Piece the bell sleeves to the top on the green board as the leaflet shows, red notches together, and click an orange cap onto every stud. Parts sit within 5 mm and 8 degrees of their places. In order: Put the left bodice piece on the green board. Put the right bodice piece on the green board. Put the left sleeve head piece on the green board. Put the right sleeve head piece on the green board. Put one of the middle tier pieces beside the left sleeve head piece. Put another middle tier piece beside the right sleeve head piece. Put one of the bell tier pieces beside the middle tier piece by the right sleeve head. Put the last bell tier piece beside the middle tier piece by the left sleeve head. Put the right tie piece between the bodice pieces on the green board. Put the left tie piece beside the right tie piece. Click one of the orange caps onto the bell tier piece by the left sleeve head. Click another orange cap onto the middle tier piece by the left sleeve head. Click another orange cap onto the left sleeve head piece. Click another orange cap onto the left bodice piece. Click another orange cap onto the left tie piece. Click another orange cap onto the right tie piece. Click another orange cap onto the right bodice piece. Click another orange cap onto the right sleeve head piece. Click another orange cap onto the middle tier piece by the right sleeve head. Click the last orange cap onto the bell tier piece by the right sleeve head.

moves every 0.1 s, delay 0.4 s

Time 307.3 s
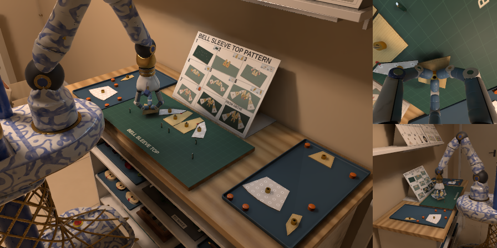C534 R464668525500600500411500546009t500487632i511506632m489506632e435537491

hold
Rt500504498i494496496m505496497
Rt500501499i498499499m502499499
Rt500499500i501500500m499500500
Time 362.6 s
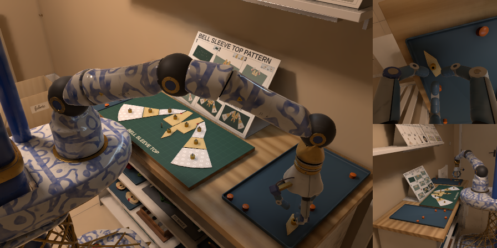C534 R569665391500600500505500600027t500478633i519511633m482511632e495580414

R501505499
R502509498
R502511498
R501513499
R500513500
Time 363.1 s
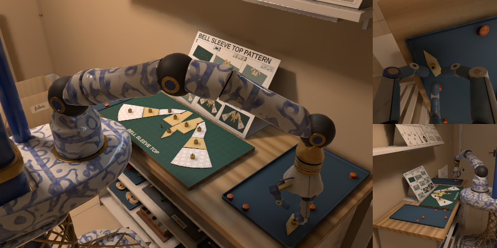C534 R569666391500600500505500600027t500478633i519511633m482511632e495581414

R500511500
R500510500
R500508500
R500505500
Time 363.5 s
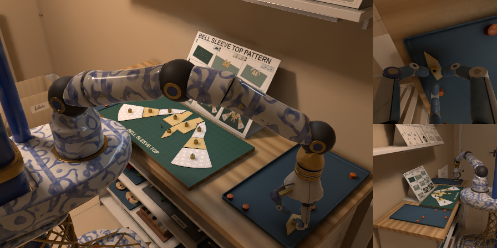C534 R570671390500600500505500600027t500478633i519511633m482511632e496584414

hold
hold
hold
Rt500505500i496498500m504497500
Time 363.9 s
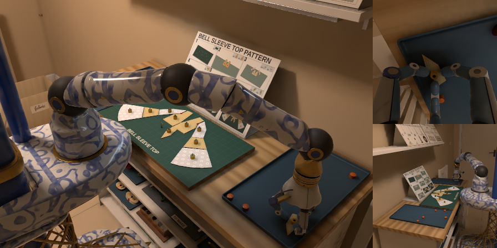C534 R570674390500600500505500600027t500478633i519511633m482511632e496586414

hold
Ri496497500
Rt500504500i496497500m504498500
Ri496497500m504498500
Rt500504500i495498500m504498500
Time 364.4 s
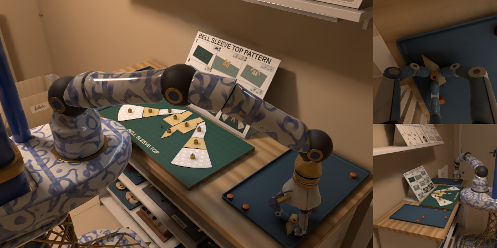C534 R570675390500600500505500600023t500481633i517510633m483510632e496586414

Rt500504500i495498500m504498500
Rt500501499i498499498m502499499
Rt500503497i495497495m505497496
Rt500505495i492495493m508495493
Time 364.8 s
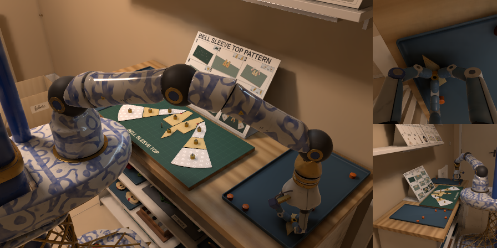C534 R570675390500600500505500600012t500486633i512507633m488507633e496586414

R500497500t500506496
R500492500
R500484501t500505497
R499474501
R494469506500501500500
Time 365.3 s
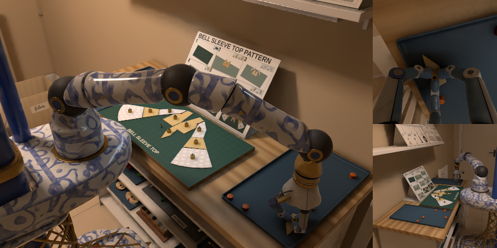C534 R570675390500600500505500600010t500487632i511506632m489507632e496586414

R487472514500502500500
R477480526500504500500
R466490539500505500500
R458497548500506500500
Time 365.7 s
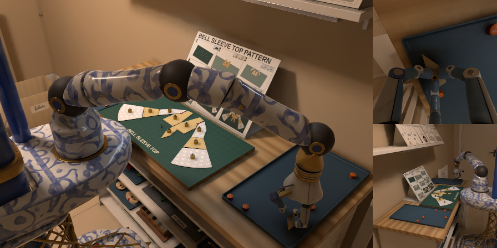C534 R570669390500600500505500600009t500487632i511506632m489506632e495582414

R454499552500507501500
R454500553501508501500
R454500554501508501500
R454500553501507501500
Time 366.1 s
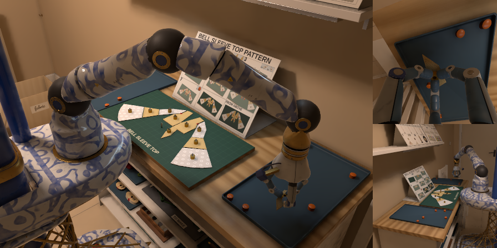C534 R559660403501600500511500599009t500487632i511506632m489506631e485559422

R454500553501507501500
R454500554501507501500
R454500554500507501500
R455500554500507501500
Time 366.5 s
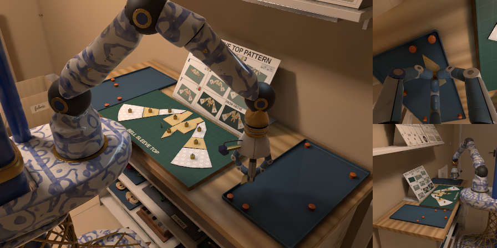C534 R540660425501600500521500598009t500487632i511506632m489506631e475545433

R454500554501507501500
R454500554501507501500
R455500553501507501500
R454500554501508501500
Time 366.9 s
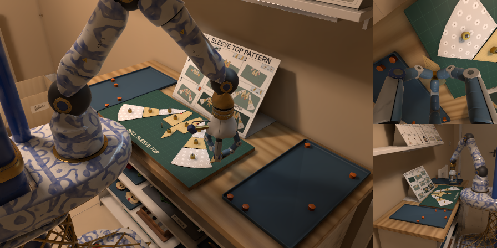C534 R521660447501600499531500595009t500487632i511506632m489506631e464536444

R454500554501508501500
R455501554501507501500
R457501552501506501500
R463503545501506501500
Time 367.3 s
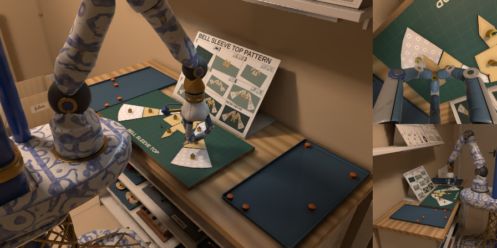C534 R504660467501600500540500592009t500487632i511506632m489506631e456533452

R471508535501505501500
R483510522
R492508511i493494495
R497504504
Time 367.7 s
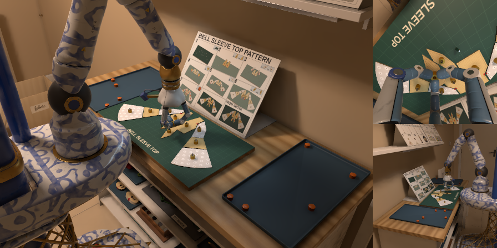C534 R483661491501600500550500587009t500487632i511506632m489506631e447531462

R500501501500500500500
hold
hold
hold
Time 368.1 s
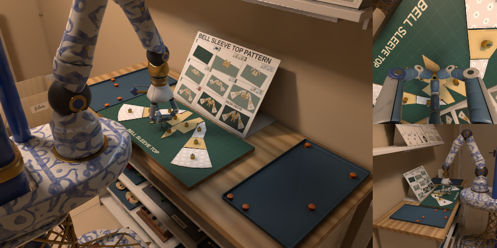C534 R477664498500600500553500585009t500487632i511506632m489506631e447532466

R500501499
R500502498
R501502498
R501503499
R500504500
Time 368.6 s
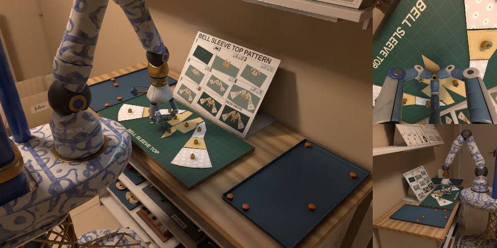C534 R477664499500600500553500585009t500487632i511506632m489506631e448532467

R500505500
R500506500
R500507500
R500509500
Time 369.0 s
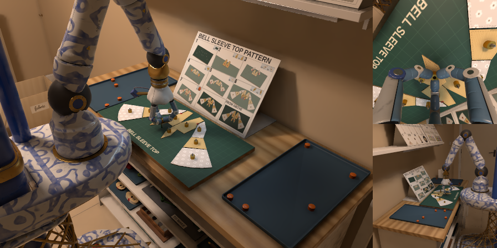C534 R477666498500600500553500585009t500487632i511506632m489506631e449533467

R500510499
R500509500
R500507500
hold
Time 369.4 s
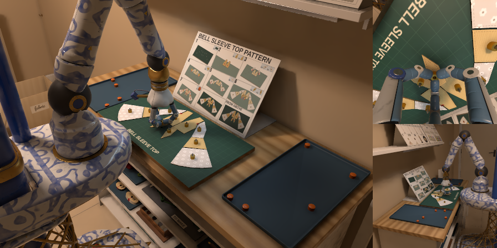C534 R477669498500600500553500585009t500487632i511506632m489506631e451534469

hold
Rt500504498i495496496m505496497
Rt500501499i498499499m502499499
Rt500499500i501500500m499500500
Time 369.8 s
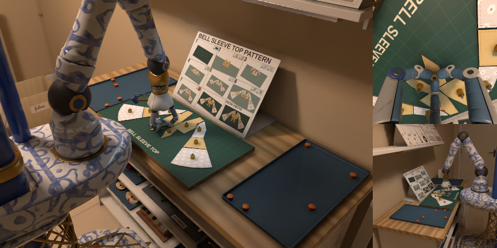C534 R477671498500600500553500585011t500486632i512506632m489506631e453536471

Rt500499500i501501500m499501500
Rt500498500i502501500m498501500
Rt500498500i502501500m498501500
Rt500494500i506504500m495503500
Rt500492502i508505501m494504501
Rt500492501
Rt500493501i503502501m497502501
R500499500i500501500
R500495500t500497501
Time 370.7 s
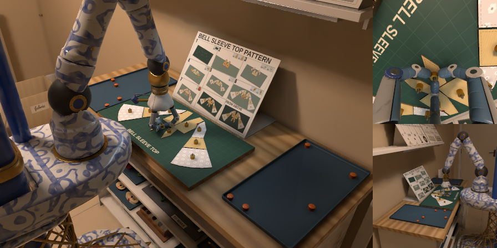C534 R477672498500600500553500585020t500481632i516508632m485509631e453536471

R500489500t500500501
R500480500t500504500m499500500
R498473501
R493470508
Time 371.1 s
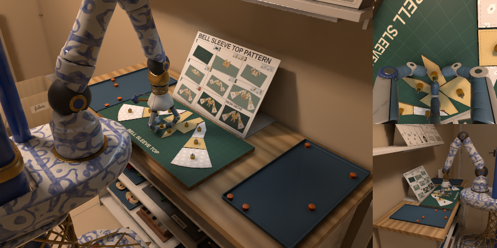C534 R477671498500600500553500585031t500474633i520511632m481511632e453536471

R485474517
R475485530
R467494539
R465499542
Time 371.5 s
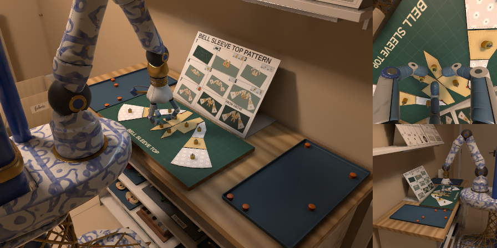C534 R476661499501600500553500585030t500477633i520512632m480511632e445531465

R468500537
R479500524
R489500514
R495500505
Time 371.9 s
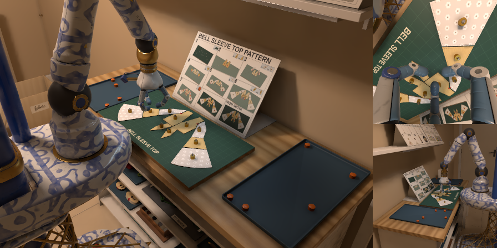C534 R466657512501600499553500585029t500477633i520512632m480511632e440530467

hold
hold
hold
hold
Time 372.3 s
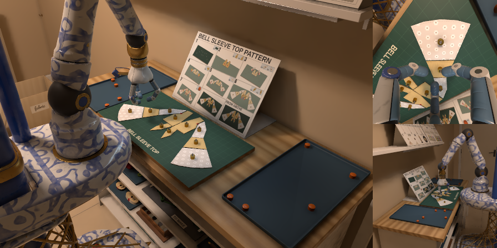C534 R458657521501600499553500585029t500477633i520512632m480511632e439531472

hold
Rt500493506i506503506m494504506
Rt500478513i522512515m478513515
Rt500455515i537521515m463521515
Rt500453508i542524507m458524507
Ri528516501m472516501
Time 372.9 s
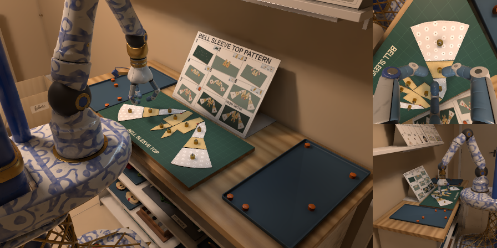C534 R458657521500600500553500585032t500476634i521512634m479512634e439531472

Rt500483497i517510497m483510497
Ri507504498m493504498
hold
Rt500499500i500500499m500500499
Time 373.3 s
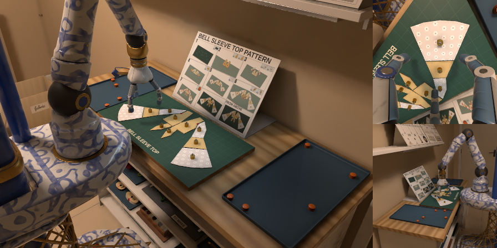C534 R458657521500600500553500585132t500425649i564537648m436537648e439531472

R499499503500501500500t500512500i495497500m505497500
R497499507501502500500t500513500i490494500m510494500
R490499518501505500500t500511499i489494500m511494500
R481499533500510500500t500507500i490494500m510494500
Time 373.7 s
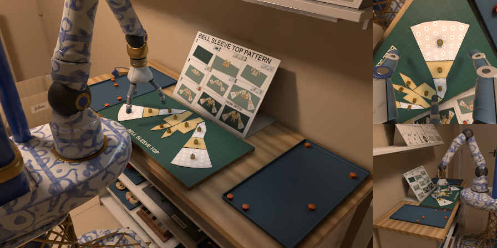C534 R458657521500600500553500585142t500418647i570540646m430540647e439531472

R473499548500514500500t500505500i490494500m510494500
R468499557500516500500t500505500i490494500m510494500
R465499560501518500500t500505500i490494500m510494500
R465500561501518500500t500507500i490494500m510494500
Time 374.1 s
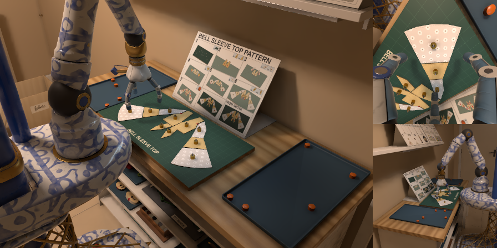C534 R454656529500600500560500580118t500433647i558533647m442533647e438533476

R465500562501518500500t500508500i490494500m510494500
R465499563501518500500t500508500i490494500m510494500
R464499563502519500500t500508500i489494500m511494500
R464500562502518500500t500508500i489494500m511494500
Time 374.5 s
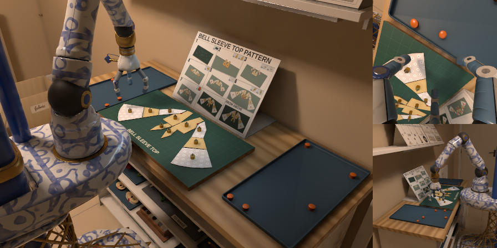C534 R440656553500600499578500563095t500440647i546526647m454526647e433540492

R465501561502518500500t500509500i489494500m511494500
R466502561502517501500t500512500i489494500m511494500
R471506551502515501500t500512500i489494500m511494500
R478511539502511500500t500512500i495497500m505497500
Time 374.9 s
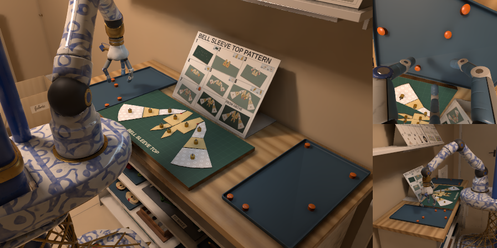C534 R426656579501600499591500540069t500450647i534519647m466519647e425554508

R487512524501507500500t500513500i495497500m505497500
R495510511501503500500t500513500
R500506503t500502499i494497498m506497498
Rt500505497i491495496m509495496
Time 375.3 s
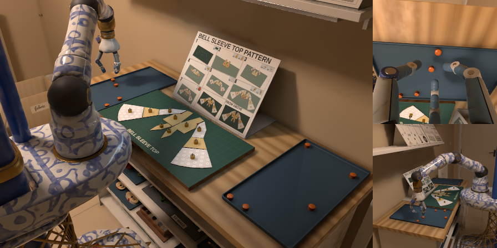C534 R414659600500600499598500520041t500465647i522513647m478513647e418576521

Rt500502499i499500499m501500499
Rt500507499i497498499m503498499
R500499500t500508498i494497497m506497497
Rt500509497i490494495m510494495
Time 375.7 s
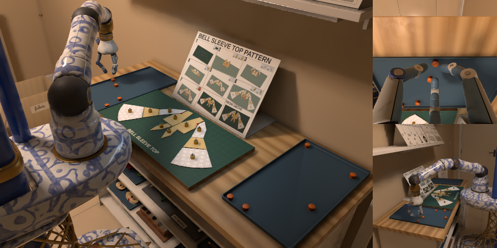C534 R412661603500600500599500517029t500474646i518510646m482510646e417581524

R499500501t500497502i506503503m494503503
R497502505
R494505508
R492509510501500500500
